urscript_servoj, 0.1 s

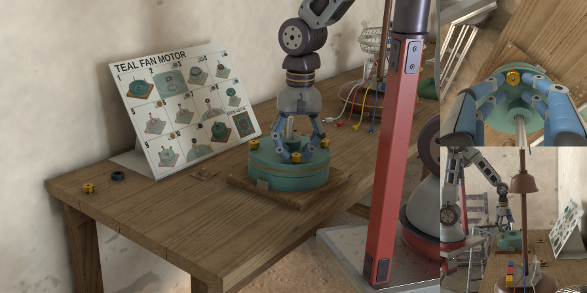R joints -34 5 138 0 37 -37, 591 189 109, 0 0 -100, 32 95 0, 28, tips 18 -22 146, 18 22 147, -18 22 146, -18 -22 146. Torso joints 298. Base. Camera -348 608 530, 90 -23 -38, -26 -97 0
servoj([-0.5966, 0.0902, 2.4098, 0.0052, 0.6390, -0.6521])
rq_move(199)
set_thumb([0.018, -0.022, 0.146])
set_index([0.018, 0.022, 0.147])
set_middle([-0.018, 0.022, 0.146])
set_ring([-0.018, -0.022, 0.146])
set_torso([0.298])
set_base([0.000, 0.000, 0.0000])

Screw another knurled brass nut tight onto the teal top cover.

servoj([-0.6236, 0.0978, 2.4007, -0.0064, 0.6326, -1.1394])
set_thumb([0.018, -0.023, 0.147])
set_index([0.018, 0.022, 0.146])
set_middle([-0.018, 0.022, 0.147])
set_ring([-0.018, -0.022, 0.147])
